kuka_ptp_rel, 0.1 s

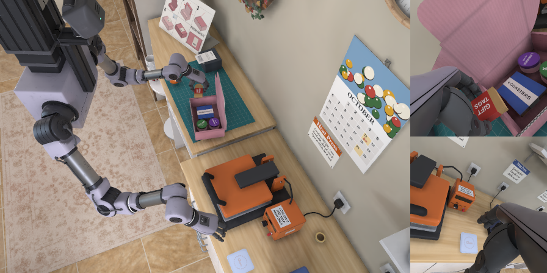R joints 26 26 94 25 -82 2, 592 -424 224, 0 0 -100, 100 0 0, 96, tips 15 -12 123, 26 105 124, 5 106 125, -16 106 122, -40 102 103. L joints 1 20 110 15 -73 9, 485 368 121, 0 0 -100, -100 -4 0, 38, tips 15 -18 124, 23 -72 125, 5 -72 125, -12 -42 56, -28 -40 51. Torso joints 710. Base. Camera 641 -839 1497, -6 55 -83, 100 7 -3

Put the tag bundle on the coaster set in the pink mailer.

R: PTP_REL {A1 -0.02, A2 -0.05, A3 0.02, A4 -0.03, A5 0.00, A6 0.02}
L: PTP_REL {A1 1.80, A2 -4.94, A3 -2.07, A4 -5.55, A5 0.04, A6 0.41}
L: GRIP(23.7)
